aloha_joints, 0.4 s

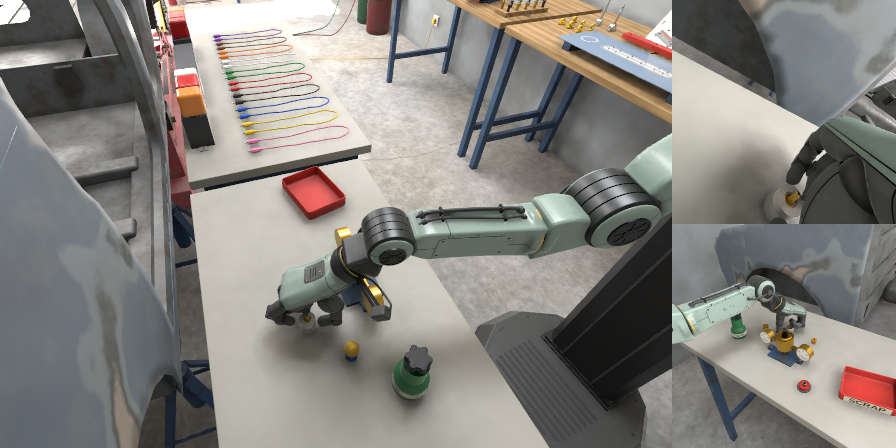R joints 17 35 58 -5 -54 7, 790 -216 9, 4 -1 -100, 92 -40 4, 24, tips 22 27 129, 23 86 130, 8 53 85, -13 48 77. Torso joints 705. Camera 879 115 642, -28 -63 -73, -91 41 0
[0.303, 0.616, 1.013, -0.080, -0.946, 0.129, 0.21, 0.022, 0.027, 0.129, 0.023, 0.086, 0.130, 0.008, 0.053, 0.085, -0.013, 0.048, 0.077, 0.705]

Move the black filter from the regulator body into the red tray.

[0.313, 0.614, 1.177, -0.051, -1.111, 0.081, 0.14, 0.022, 0.032, 0.129, 0.023, 0.080, 0.130, 0.008, 0.052, 0.089, -0.013, 0.048, 0.079, 0.705]
